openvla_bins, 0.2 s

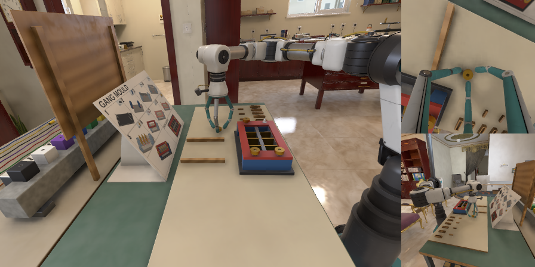R 77 -26 859, 6 88 48, 22 -48 85, 39, tips 0 -26 199, 23 13 199, -22 13 199. Base. Camera 417, -6 -88 -47

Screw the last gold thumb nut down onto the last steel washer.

128 128 128 128 128 128 56 128 129 128 127 127 128 129 127 128 128 128 128
